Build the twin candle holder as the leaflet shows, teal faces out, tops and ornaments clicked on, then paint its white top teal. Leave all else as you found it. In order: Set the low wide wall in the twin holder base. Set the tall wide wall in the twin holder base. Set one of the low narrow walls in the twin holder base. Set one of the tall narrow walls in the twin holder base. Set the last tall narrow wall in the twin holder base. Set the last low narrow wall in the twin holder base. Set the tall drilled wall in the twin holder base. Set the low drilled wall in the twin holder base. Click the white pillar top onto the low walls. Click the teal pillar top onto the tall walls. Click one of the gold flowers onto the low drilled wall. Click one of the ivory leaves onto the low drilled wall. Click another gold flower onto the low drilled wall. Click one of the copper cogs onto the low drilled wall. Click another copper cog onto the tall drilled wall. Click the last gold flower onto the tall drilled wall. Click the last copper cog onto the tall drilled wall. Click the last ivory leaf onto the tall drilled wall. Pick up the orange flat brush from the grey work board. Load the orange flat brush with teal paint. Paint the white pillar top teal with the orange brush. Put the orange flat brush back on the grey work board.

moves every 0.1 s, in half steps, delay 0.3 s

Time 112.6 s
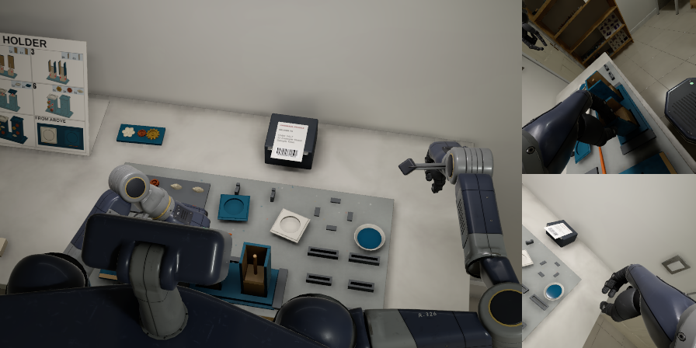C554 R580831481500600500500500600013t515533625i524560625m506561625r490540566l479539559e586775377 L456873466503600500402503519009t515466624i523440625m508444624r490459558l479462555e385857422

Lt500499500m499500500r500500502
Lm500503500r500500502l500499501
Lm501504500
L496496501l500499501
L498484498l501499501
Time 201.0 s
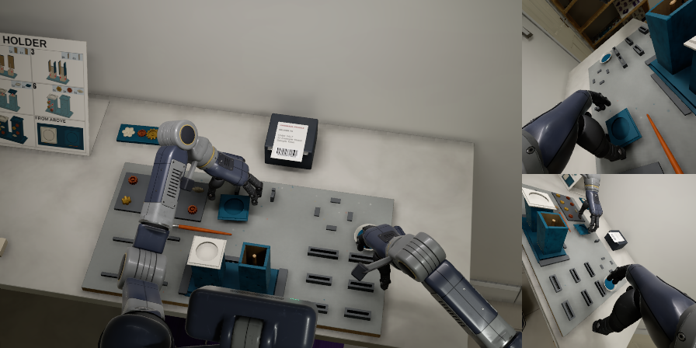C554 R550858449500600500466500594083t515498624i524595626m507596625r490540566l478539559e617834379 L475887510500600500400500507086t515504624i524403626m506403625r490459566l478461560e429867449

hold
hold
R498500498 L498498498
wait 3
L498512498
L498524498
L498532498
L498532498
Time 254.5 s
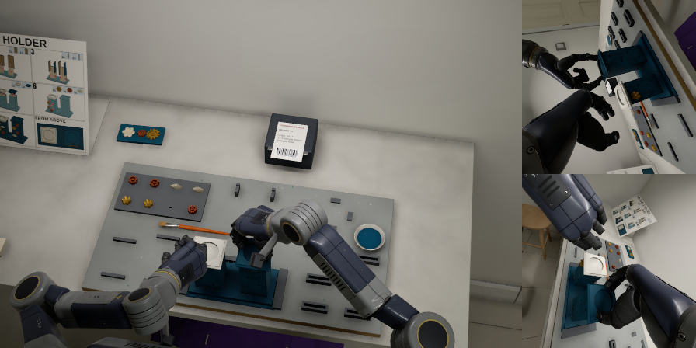C554 R488860459499600501423499564046t515517625i523575625m506579626r490540566l479539559e565835397 L449856455463556574409493459028t515475625i524432625m506432625r490460566l479461559e381860430

Rt500506499 L487508537485474476500
Rt500505500 L487508539485476476500
Rt499503500 L487512539486476478500
Rt499502500m500497500 L487514541486474478500
Rt499501500m500499500 L490516545486474478500
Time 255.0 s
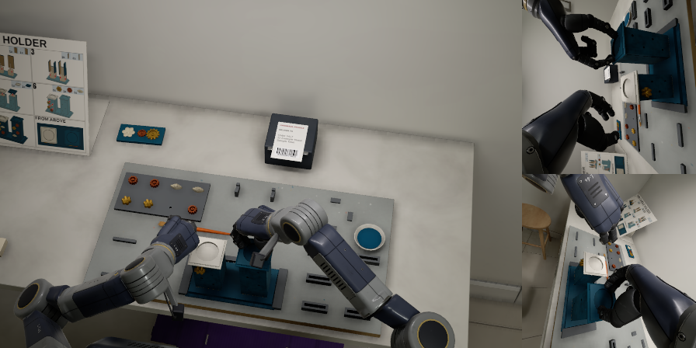C554 R488861459500600501423499564036t516524624i523576625m506573625r490540566l479539559e565835397 L444857464461574555421504439028t515475625i524432625m506432625r490460566l479461559e382864428

Rt499499500m500501500 L492520546486476478500
Rt498498501i501499501 L495522548486476478500e506508497
Rt498497501m500503501 L495524550485476476500
Rt498497501m500503501 L497526551485476476500
Rt498496500m500503500 L500528555484476479500
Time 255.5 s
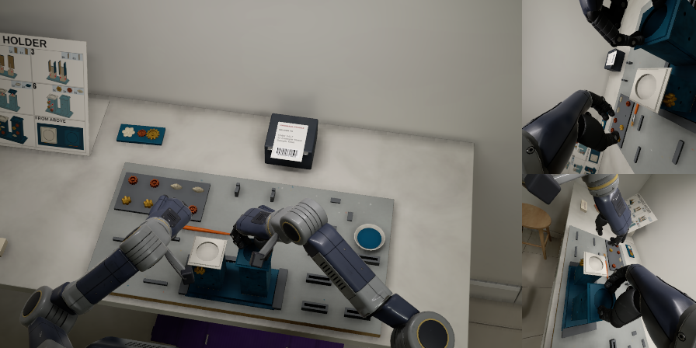C554 R488861459500600500423500564035t516524624i523575625m506571625r490540566l479539559e565835397 L442862475468588535439509421028t515475625i524432625m506432625r490460566l479461559e384868426

Rt497495500i500501500m500503500 L503532562486474478500
Rm500503500 L506536568486474478500
Rt497494501 L512542575486476478500
Rt497493501 L517544582488478480500
Ri501502501m500502501 L522548587490480481500e534480518
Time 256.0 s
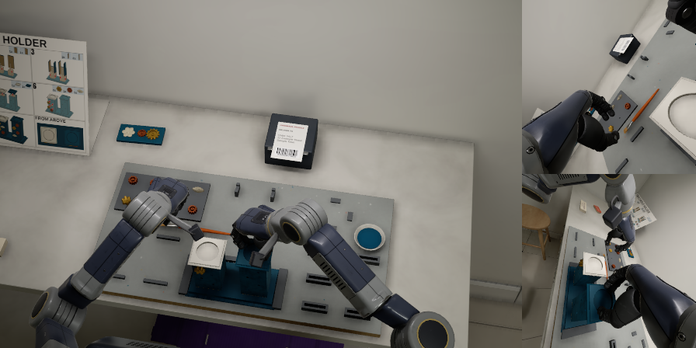C554 R488861459499600500424499565037t516522624i524574625m506574625r490540566l479539559e565835397 L442871491482597514462507408028t515475625i524432625m506432625r490460566l479461559e388870427

Rt497492502 L529548588493484485500e539472521
Rt496491502i501503501 L531544582496490491500e545468522
Rt496491501 L532540571499494494500e548466520
Rt496490501m501502500 L527530556
Rt496489500i501503500 L519518537
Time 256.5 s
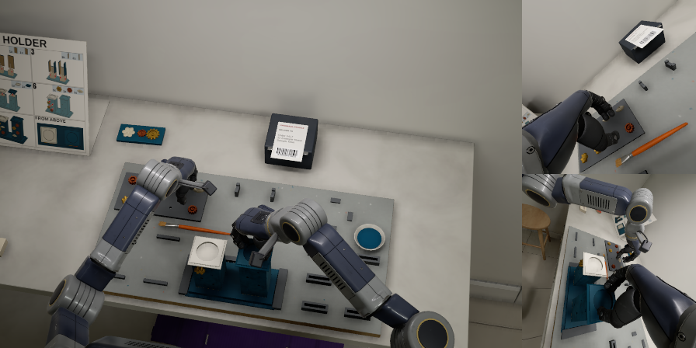C554 R488860460499600500424499565038t516522624i524574626m506575625r490540566l479539559e565835397 L448884513498600501481500402028t515475625i524432625m506432625r490459566l479461559e398865431

Rt496488500m501501500 L510508519502500500500
hold
Rt496487501i500504500
L502498498
Rt496487501m500500501
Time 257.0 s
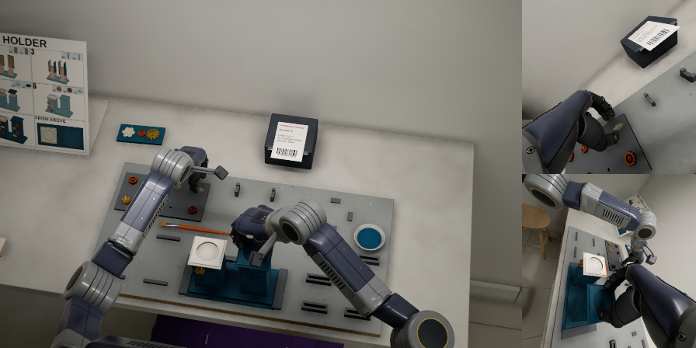C554 R488860460499600500424499565039t516521624i524574625m507576625r490540566l479539559e565835397 L453890524500600499483499401028t515475625i524432625m506432625r490459566l479461559e407858435

Rt496486501i500499500
hold
Ri500498500
Rm499501501
Rt496486500 L500498500
hold
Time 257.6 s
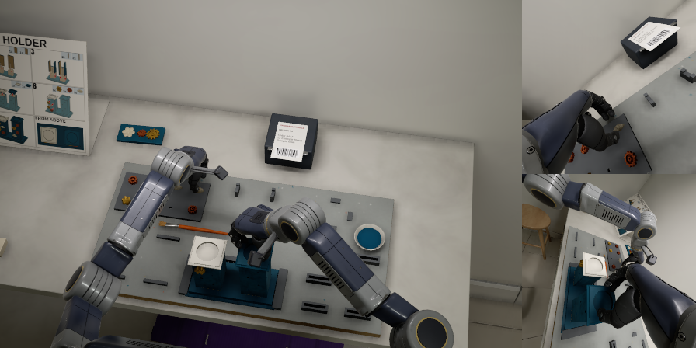C554 R487860460500600500424500565041t515520624i524576626m507575625r490540566l479539559e565835397 L453890524500600500483500402028t515475625i524432625m506432625r490459566l479461559e407858435

Rt497485500
Rm500502500 L502500498
hold
L502508498
L500524500
Rt498488501 L500534500
L500532500
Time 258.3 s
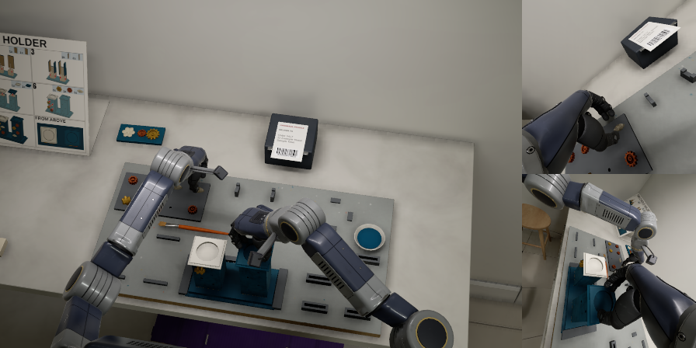C554 R487860459500600500424500564043t514517624i524576626m506576625r490540566l479539559e565835397 L453890524500600500483500402028t515475625i524432625m506432625r490459566l479461559e407858435

Rt499489501m501501501 L500524498
Rt499490500
hold
hold
Rm500500501 Lt500495500i500505500m500504500
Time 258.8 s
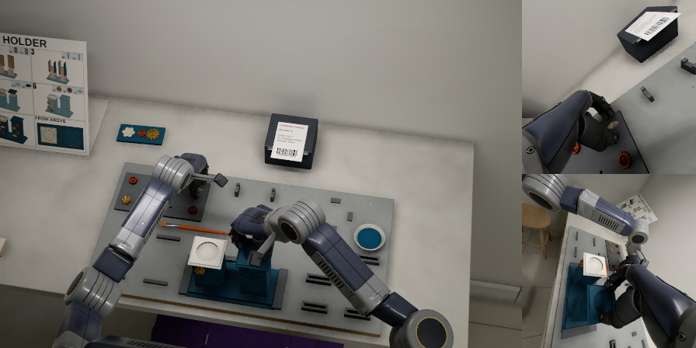C554 R487860460500600500424500565044t514517625i524576626m506576625r490540566l479539559e565835397 L452897525500600500482500402028t515475625i524432625m506432625r490459566l479461559e407861433

Rt499491500
Lt500494500i500505500m500504500
Lt500494499i500505500m500504500
Rt499492501 Lt500494499i500505500m500504500
Lt500494499i500505500m500504500
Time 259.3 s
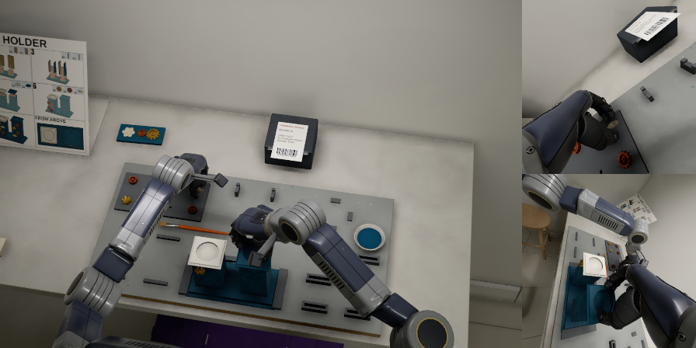C554 R487860460500600501424499565044t515517624i524576626m507576625r490540566l479539559e565835397 L452897524500600500482500402022t515473625i524436625m506435625r490459566l479461559e407861433

Rt499493501 Li500505500m500504500
Lt500496500i500505500m500504500
Rt500493501 Lt500497500i500506500m500504500
Lt500501500i500506499m500505500
Rt500494501m499499501 Lt501497499i499502499m500501499
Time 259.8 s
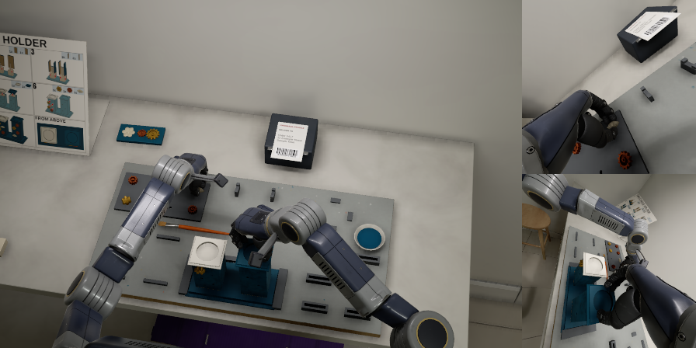C554 R488860460500600501424499564044t515517624i524576626m507576625r490540566l479539559e565835397 L452897525500600500482500402009t515466624i524442626m506441625r490459566l479461559e407861433

Rt500494500m499499500 Lt501491497i499502498m500502498r500500498l500500498
Lt502486496i498504498m499503498r500500497
Lt502488496l501500497
Lt501490497i499506498m500505498r500500497
Rt500495501m500498500 Lr500500497l501499498
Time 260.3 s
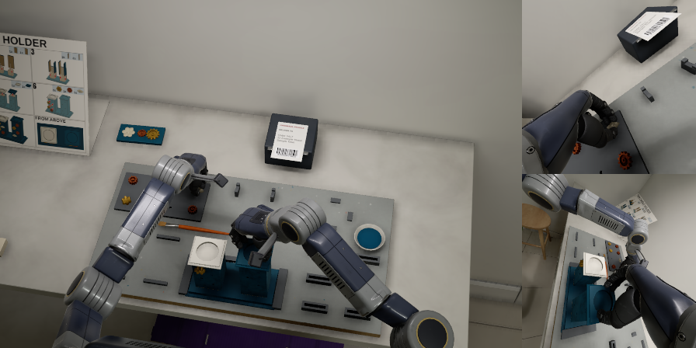C554 R488860459500600500423500564044t515517624i524576626m506576625r490540566l479539559e565835397 L452897525500600500483500402007t515466624i524445625m507443625r490460565l479461558e407861433

Lr500500497l500500498
hold
Rt501496501 Lr500500497l500500498
Li499504499l501501500
hold
hold
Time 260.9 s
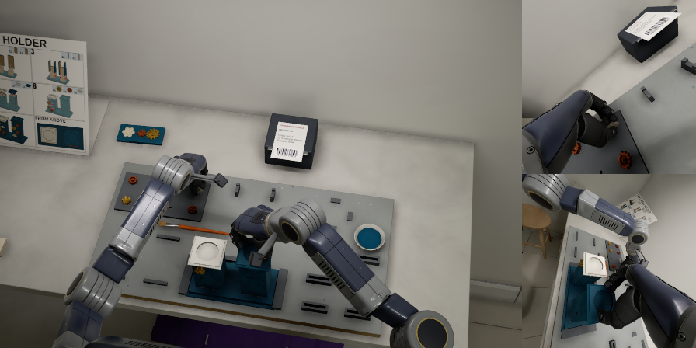C554 R488860459500600500423500564043t515518624i524576626m506576625r490540566l479539559e565835397 L452897525500600501483500402006t515465624i524445625m507443625r490460560l479461554e407862433

Rm499497501 Ll501501501
hold
Rt501496500m500497500 Li499502499
hold
Rt501497500m500498500
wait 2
Rt501498501 L500490500
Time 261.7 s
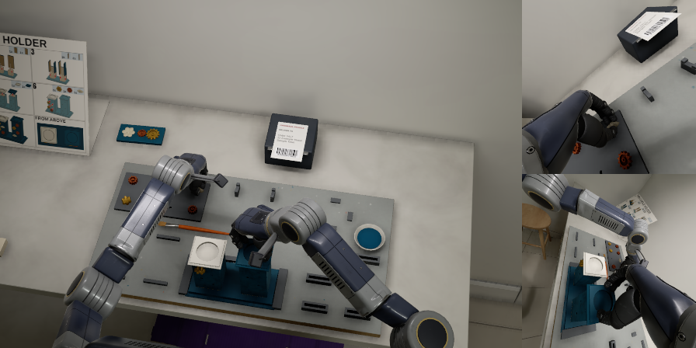C554 R488860460500600501423499564043t515517624i524576626m506575625r490540566l479539559e565835397 L452897525500600500483500402006t515465624i524444625m507443625r491460559l480462555e407862433

L500476500
L502470500l500501501
L502476498
Rt501498501 L502486498
hold
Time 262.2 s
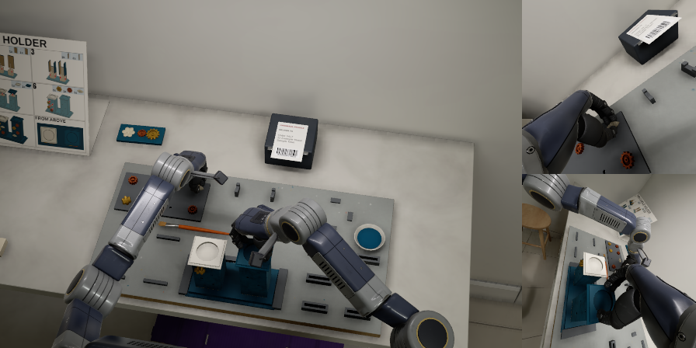C554 R488860460500600500423500564043t515518624i524576626m506576625r490540566l479539559e565835397 L452894525500600500483500402006t515464624i524444626m507443625r491460559l480462555e407860434

L500498500
Rt501498500 Li499502499
hold
Rm500497500
hold
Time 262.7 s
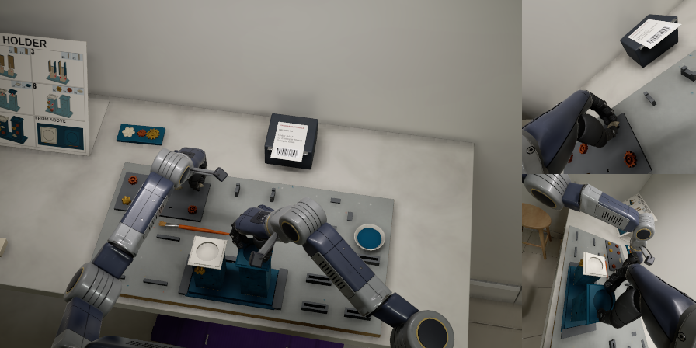C554 R488860459500600500423500564043t515518625i524576626m506576626r490540566l479539559e565835397 L452891525500600500483500402006t515464624i524444626m507443625r491460559l479463556e407859434

hold
Rt500499501 L500500498
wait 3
Rt500499500 L499476496500502502500
L499448494501506506500
L499424486502514512500
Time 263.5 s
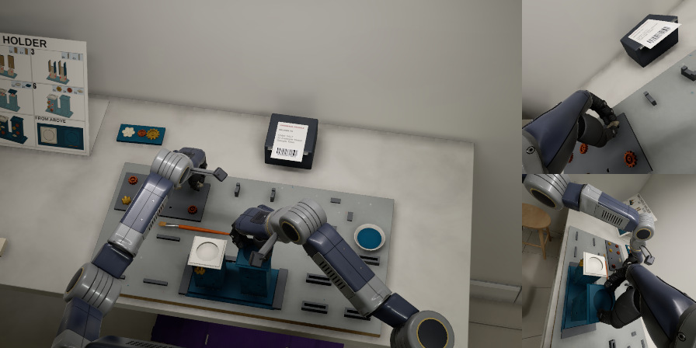C554 R488860459500600500423500564042t515518625i524576626m506575625r490540566l479539559e565835397 L452891525500600500483500402006t515464624i523443626m507443625r491460559l479463556e407859434

Rm499498500 L500412476503520518500
L500412465504524522500e486462513
L498422458504526524500e486468511
L495436450505526526500
L494448444503526526500
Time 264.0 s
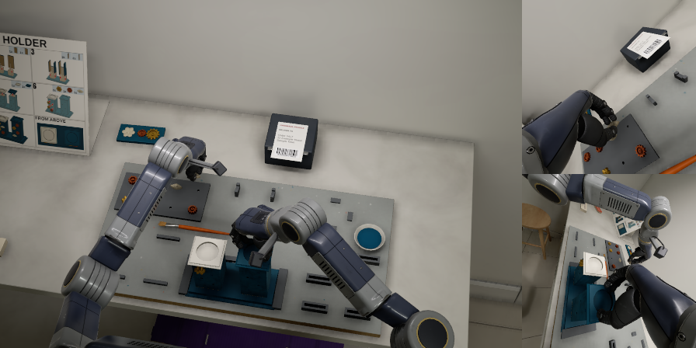C554 R488860460500600500423500564043t515518624i524576626m506575625r490540566l479539559e565835397 L452876522491600503473500404006t515464624i523443626m507443625r491460559l479463556e406854436

L493460440503526526500
L495468438503526526500
L495478438503526526500
Rm500499500 L497484440503528526500
L497490440503528526500
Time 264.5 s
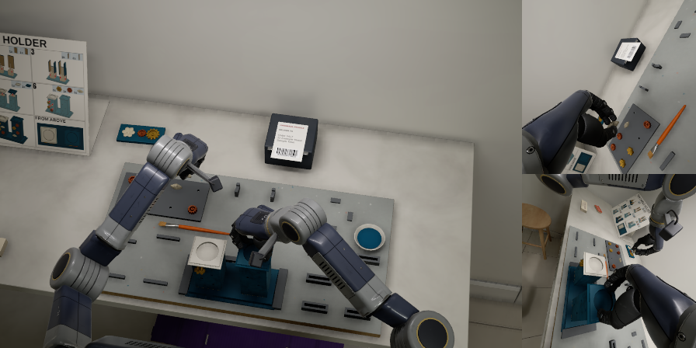C554 R488860459500600500423500564042t515518624i524576626m506575625r490540566l479539559e565835397 L450859508470595512451495413006t515464624i523443626m507443625r491460559l479463556e401849438

L495492440504526524500e479502498
L495498440504526524500e479500498
Ri500499500 L495500442503526526500
Rm501499500 L498504443503526526500
L498506445502526524500
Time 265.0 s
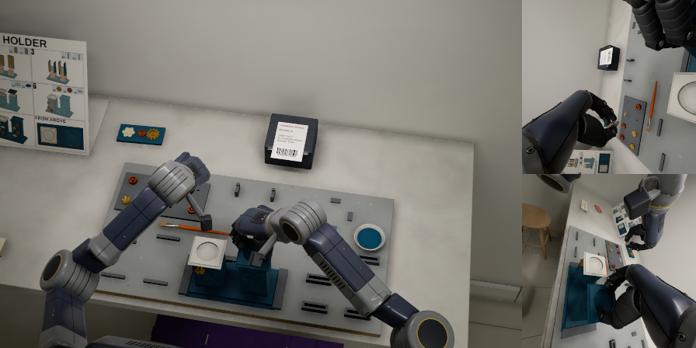C554 R488860459500600500423500564042t515518624i524576626m506575625r490540566l479539559e565835397 L448854492453584526432485428006t515464624i523443626m507443625r491460559l479463556e396850437

Ri499499500 L498508445502526524500
L498508445505526526500e478488500
Ri499498500 L498510447505526526500e468466504
L497512450503526526500e464454505
Ri499498499 L497514452502526524500e472448503
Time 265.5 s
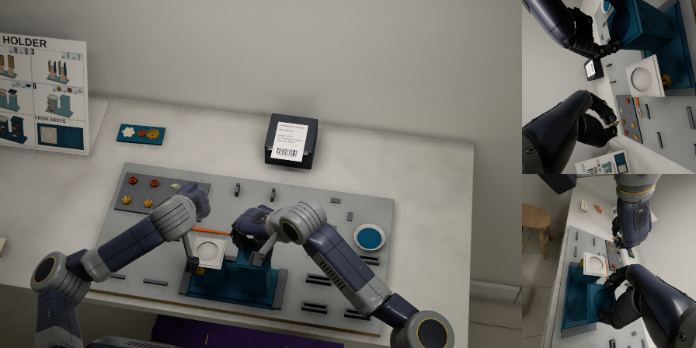C554 R488860459500600500423500564042t515519624i524576626m507575625r490540566l479539559e565835397 L447855477443571542422470446006t515464624i523443626m507443625r491460559l479463556e392851436

Rm500499501 L499514451504526524500e478444502
Ri499497499 L500516453504526524500e484442501
Rm499500501 L500516455502526524500e488436500
Ri501500501 L500518455502526524500e496432499
Ri501501501 L500518455504526524500e502430498
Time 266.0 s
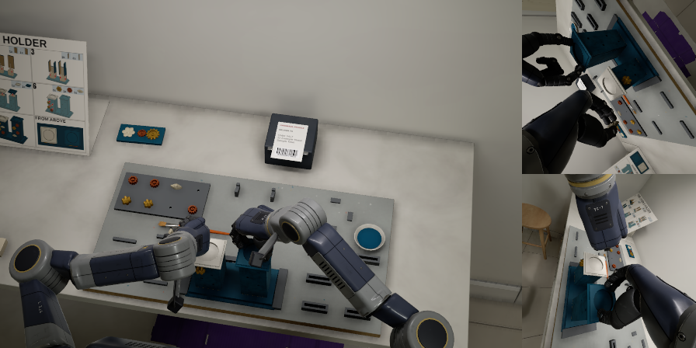C554 R488860459500600500423500564042t515519624i523576625m507575625r490540566l479539559e565835397 L446858464441554560420452464006t515464624i523443626m507443625r491460559l479463556e384839437

L500520457504526524500e508442499
Rt501500501i500502500 L503522459503526526500e519466503
Rt501499501 L503524461503526526500e525484505
Rm500501500 L503524463504526524500e527492505
L506524466504526524500
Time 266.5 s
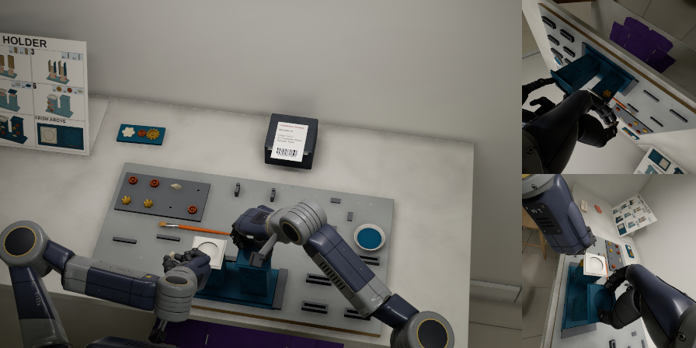C554 R488860459500600500423500564041t515519624i523574625m506575625r490540566l479539559e565835397 L446862452448538577426435482006t515464624i523443626m507443625r491460559l479463556e384821437

L508526468502526524500
Ri500499500 L511528472504526524500
Rt501498501 L513530473505526526500
L515528481503526526500
Rt501497501 L516528489502528524500
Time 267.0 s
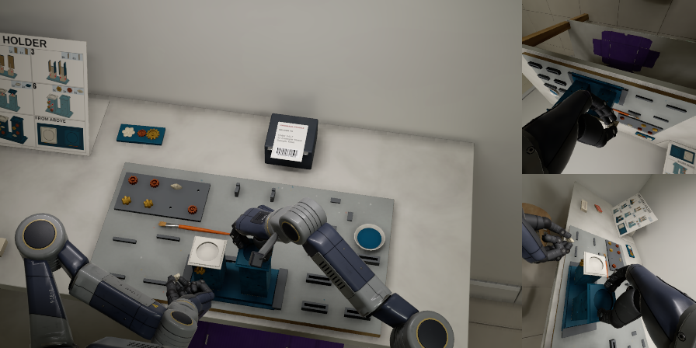C554 R488860459500600500423500564041t515519624i524576625m506575625r490540566l479539559e565835397 L448868443462524589441419496006t515464624i523443626m507443625r491460559l479463556e392818438

L520528496504528524500
L521526504504526524500
L524522510504526524500
Rt500496500m500500501 L523520512505526526500
L522516518505528526500e513480495
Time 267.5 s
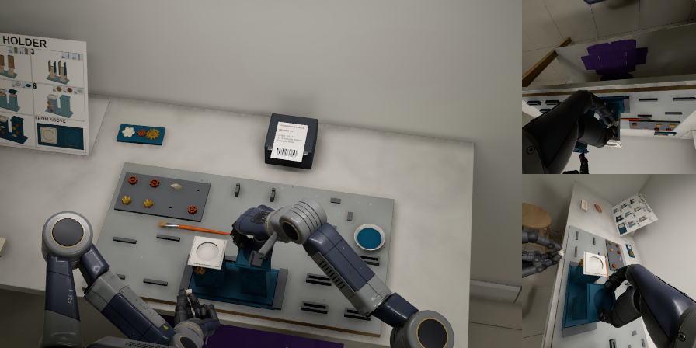C554 R488860459500600500423500564041t515520625i524575625m506575625r490540566l479539559e565835397 L453876439482513598462408505006t515464624i523443626m507443625r491460559l479463556e403818439

L520512523502528524500e499488496
Rt500496500 L517510523502524522500e492496499
L514510522504522520500
L512506518503516514500
Rm500502501 L509502517501510508500
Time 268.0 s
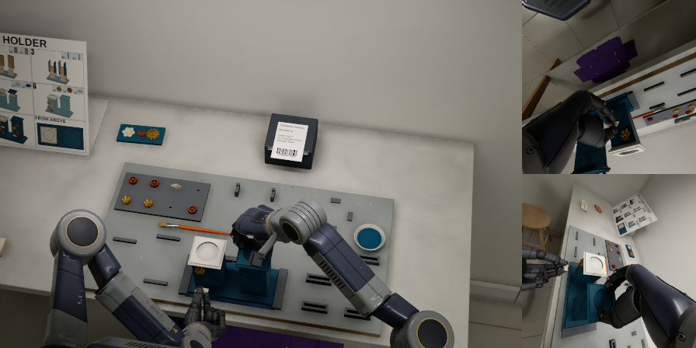C554 R488860459500600500423500564041t515519624i524575625m506575625r490540566l479539559e565835397 L460881444505507600487401507006t515464624i523443626m507443625r491460559l479463556e407816439

L505502515501506504500
L503500514
Ri501501500 L501500508
hold
Rm499502501 L500500500
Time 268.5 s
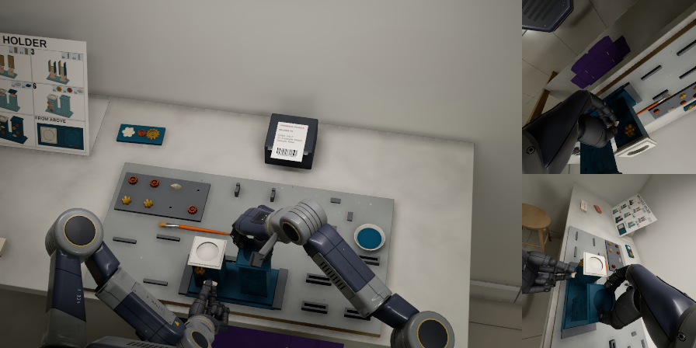C554 R488860459500600500423499564041t515518624i524575625m506575625r490540566l479539559e565835397 L464882449517506598499400506006t515464624i523443626m507443625r491460559l479463556e406814439

Rm499503501
hold
Rt500497501m500503501
L500500500
Ri499500500 L498500502498498502500
L499500504497496505500
Rt500496501 L501500506
L501500508
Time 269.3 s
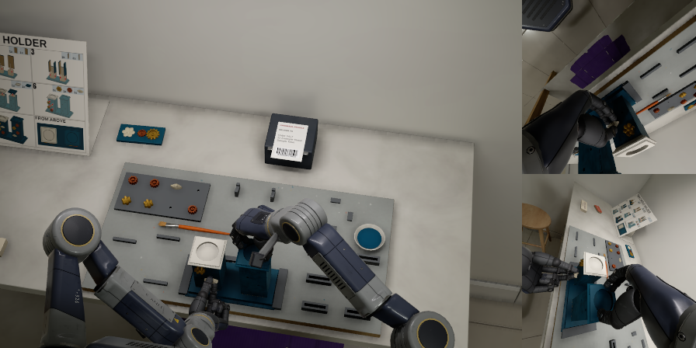C554 R488860459500600500423500564042t515519624i524576625m506575625r490540566l479539559e565835397 L464882450517506598499400506006t515464624i523443626m507443625r491460559l479463556e405814439

L501500508500500502500
L501500506
L501500504
hold
Rt500495501
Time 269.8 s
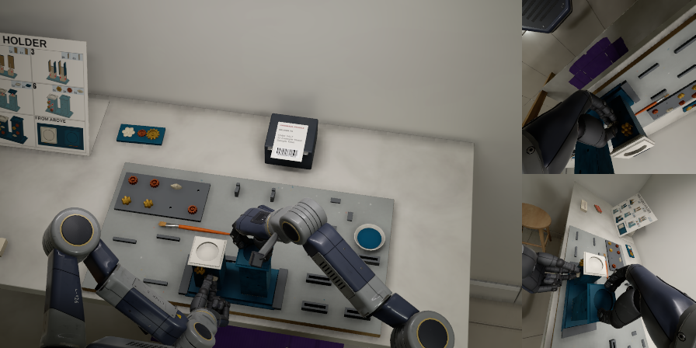C554 R488860459500600500423500564041t515519624i523576625m506575625r490540566l479539559e565835397 L464882452515508599502400507006t515464624i523443626m507443625r491460559l479463556e405813439

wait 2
Rm501503501 Lt500495499i500501500m500503499
Lt501500500i500501500m500501500
Lt500502500i500499500m500498500
Rt500494500m500503501 Lt500503500i500497500m500497500
Lt500504500i500496500m500496500
Li500496500m500496500
Lt500504500
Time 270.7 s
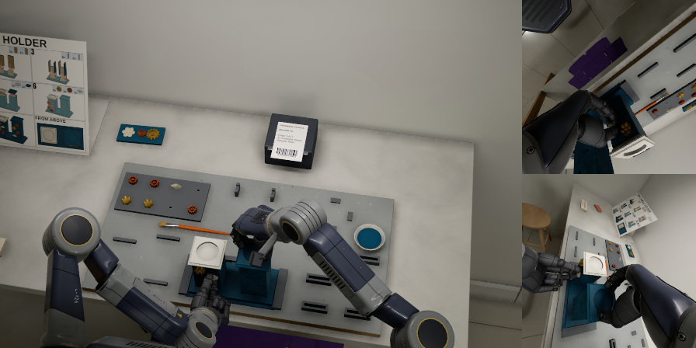C554 R488860459500600500424500564041t515519625i523576625m507575625r490540566l479539559e565835397 L464882452516508598502400507008t516465624i524442626m507442625r491460559l479463556e405813439

hold
Ri501500500 Lt499503500i500499500
Rt499494501
hold
L500498500t500502500
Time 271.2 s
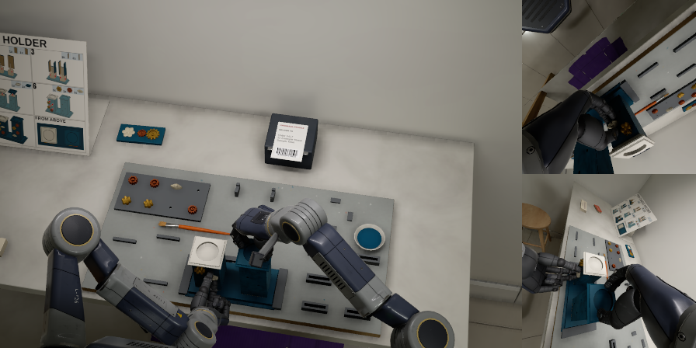C554 R488860459500600500424500564042t515519624i523575625m507575625r490540566l479539559e565835397 L464882452516508598502400507017t515469624i524437626m507437625r491460559l479463556e405813439

Rm500504502 L499498496
Ri500500501 L498500490
L497500486t500499501i500498500m500499500r500500502l500499501
L497500484i500499500r500501503l500499502
L498500488r499499504l500499502
Lm499500500r500500504l500499502
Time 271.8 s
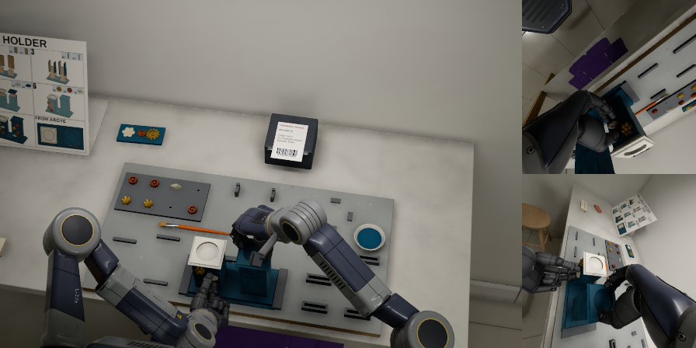C554 R488860459500600500424500564041t515519624i524575626m506575625r490540566l479539559e565835397 L464882451516508598502400507020t515472623i524437626m507437625r491460559l479463556e405813439

Ri499501500 Lr500499503l500499502
Rm500505501 Lr500500502
Ri499501499 Lr500500502
Rm500505501 Lt500495500i500506500m500505500
hold
Ri501500500 Lt500495500i500507500m500505500
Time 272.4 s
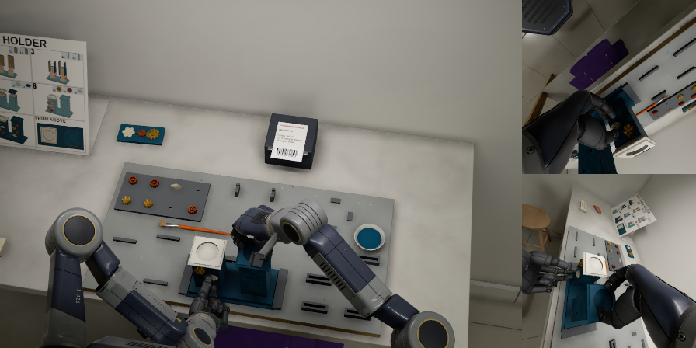C554 R488860459499600500424499564041t515519624i523575626m506575625r490540566l479539559e565835397 L463882449516508598502400507019t515470624i524436626m506436625r490459565l479461559e406814439

Rm500505501 Lt500495500i500507500m500505500
Lt500495500i500507500m500505500
Lt500495500i500506499m500505500
Lt500495500m500505500
Lm500502500
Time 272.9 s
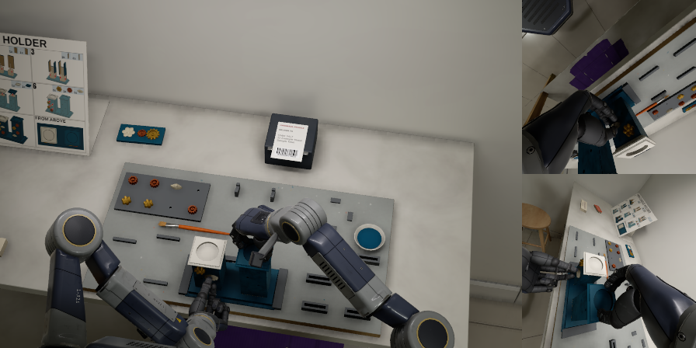C554 R488860459500600500424500564042t515519624i524576625m506575625r490540566l479539559e565835397 L463882449516508598502400507005t515464625i524445626m506443626r490460566l479461559e406814439

L502500502t500495498i499503499m500502498
L505500503t501491496i498505498m500504497r500500497l500499498
L505500507t501486494i498508497m500506496l501500497
L504500509t501495499i499503499m500502500l501499497
L502500510t500498500i500502500m500500501r500500497l501499498
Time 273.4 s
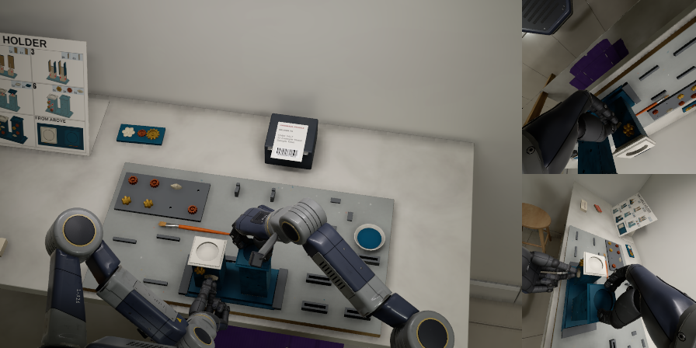C554 R488860459500600500424500564042t515519624i524575625m506575625r490540566l479539559e565835397 L464882450516508598502400507000t515458624i524449625m506448625r490460566l479461559e406814439

L501498514l500500498
L503498518t501495498i499502499m500502499r499499498l500499498
Rm501504502 L504498520t502489496i499504498m499505498r499499498
L504498520t502486494i498506497m499506497r500499498l500499498
Rt500492501m501503502 Lt502486495r500499497l500500498
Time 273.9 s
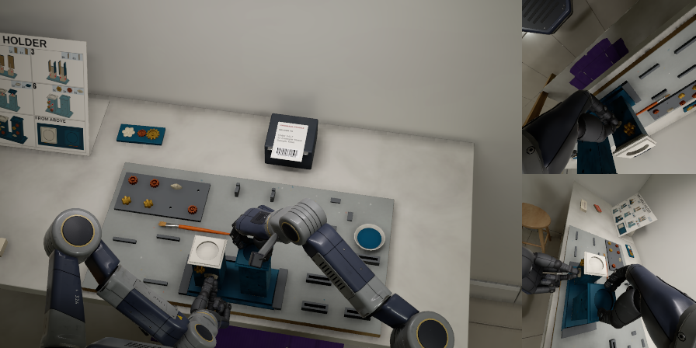C554 R488860459500600500424500565041t515520624i524576625m506577625r490540566l479539559e565835397 L464882451516508598502400508000t515459624i523451625m506449625r491460561l479460555e406813439

Ll500500498
Lr500499498l500499498
Rt500492501m501503501 Lr500499498
Rt500491501
L503498514
Rm501502501 L502498510
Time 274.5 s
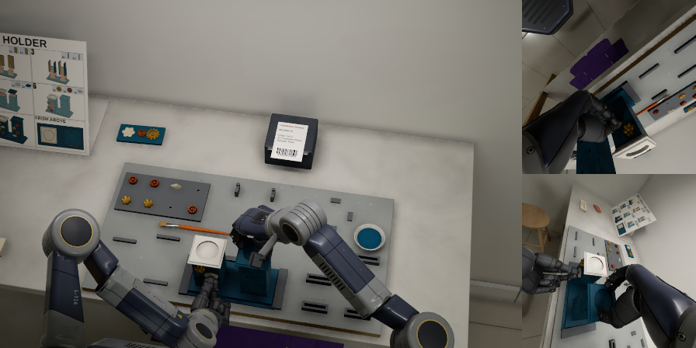C554 R488860459500600501424499565041t515520624i524576625m506576626r490540566l479539559e565835397 L464882451516509598502400509000t514457624i523451625m506450624r490458557l478459552e405813439

L501498506
L502498502
L502498500
Rt499491500
L500498498
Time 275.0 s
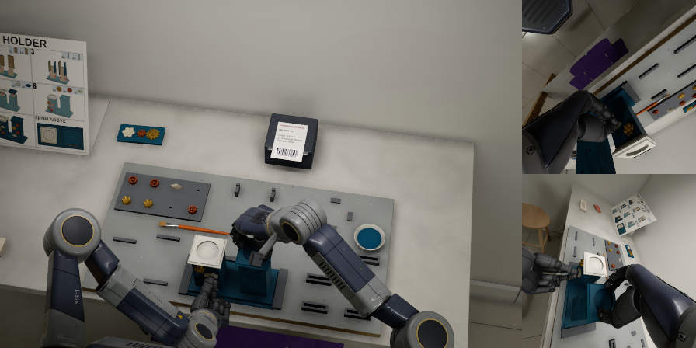C554 R488860460500600501424500565042t516519624i524576625m507576626r490540566l479539559e565835397 L464882451515508598502400508000t514457624i523451625m506450624r490457556l478458551e406814439

Rm500503501
L499498496
L499500492
Rt498492501 L499500486t502491497i499504499m500503499r499499499l500499499
L498500478t501498499i500501499m501500500l500500499e510498500
L495500471t500499499i500501499m500499500r500500501l501501501e514498499
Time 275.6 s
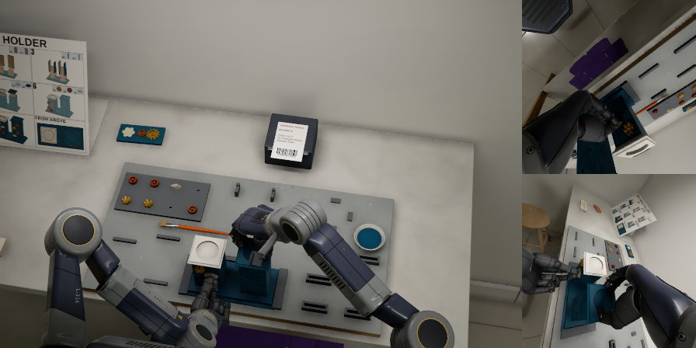C554 R488860460500600501424499565042t516518624i524576625m507575625r490540566l479539559e565835397 L464882451516508598502400507000t515457624i523451625m506450624r490457556l478458551e406814439

L495500474i500501499r500501503l501502503
L498500488r500501504
Lm500501500r500501503l500501502
Lt501497500i499502500l500500502
hold
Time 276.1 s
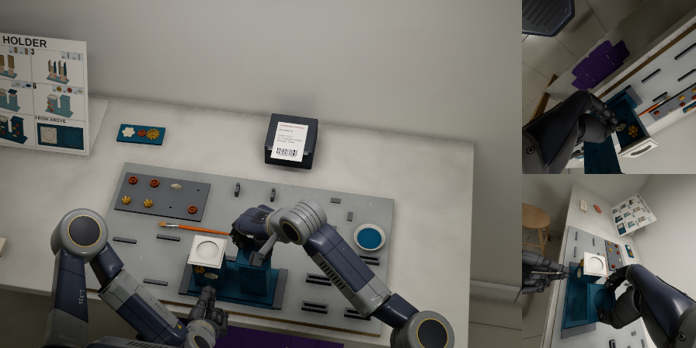C554 R488860460500600500424500565042t515519624i524576625m506576625r490540566l479539559e565835397 L463882445516508598502400507000t515458624i524450625m506449624r490458557l478459552e409814439

hold
hold
L493496497499494494500t500499499i500500499m500499500r500500501
L484490493497486486500t500507500i501490501m501492501r500500502l501500502
L476486490496480480500t500517500i502482501m501483500r500499503l500500503
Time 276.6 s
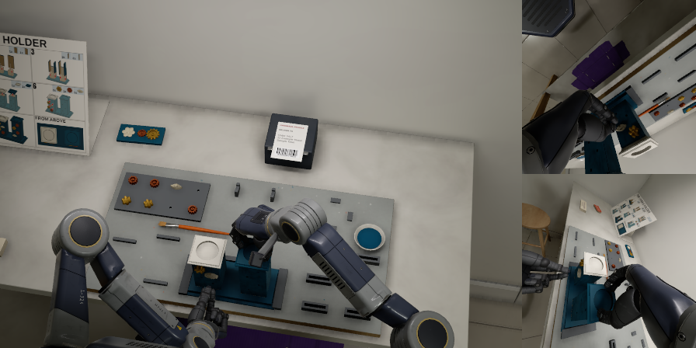C554 R488860460500600500424500565042t515519624i524576625m506576625r490540566l479539559e565835397 L463882445516508598502400507000t515458624i524449626m506449625r490458560l478460555e409814439

L470482491496476478500t500519500i500480500m500482500r500499503l500500502
L468480494496472476500t500514500i499488499r500500502l500500502
L467480496495472474500
L465482500497472474500r500501501
Rm500502501 L466484502498472476500r500501501l500501501
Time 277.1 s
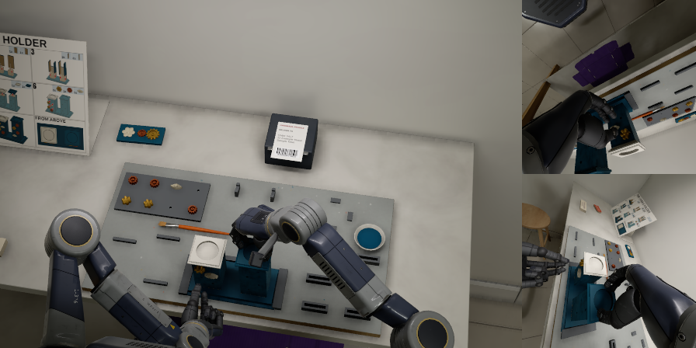C554 R488860460500600500424500565042t515519624i524576625m506576625r490540566l479539559e565835397 L458879443503509600488401509022t515471624i525434626m507434625r490458563l478460557e404815439

L467484506496472476500
Rt498492501 L467484508495472474500r500501501l501501501e448498491
L466486514495472474500r500501501
L469486522498474476500
L472488525498474476500
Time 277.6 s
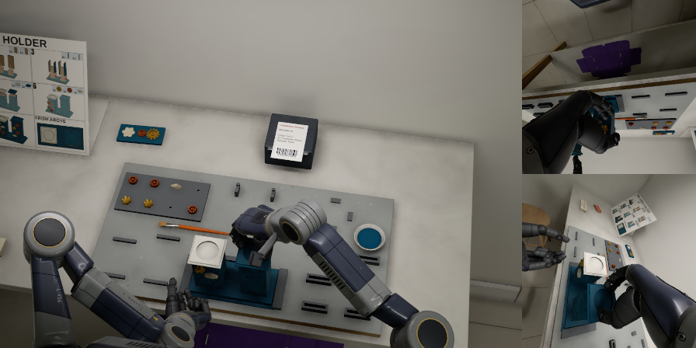C554 R488860460500600500424500565042t515519624i524576625m506576625r490540566l479539559e565835397 L447874444479515597462408506034t515478624i524429625m506429625r490459565l478461559e392817438

L473492527496472476500
L473494529495472474500
L476494533495472474500
L480496536496472476500
L483498538496474476500
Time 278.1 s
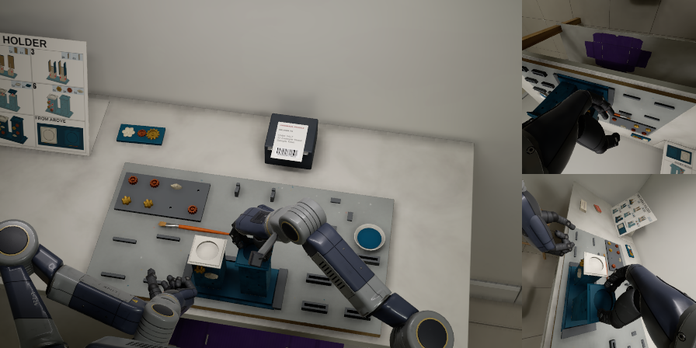C554 R488860460500600500424500565042t515519624i524576625m506575625r490540566l479539559e565835397 L438872449459526588441419497034t515478624i524429625m506429625r490460566l479461560e377818434

L485500539498474476500
L485500539498472476500
L487500541495472474500e475516486
L487502541495474474500
L489504541498474476500
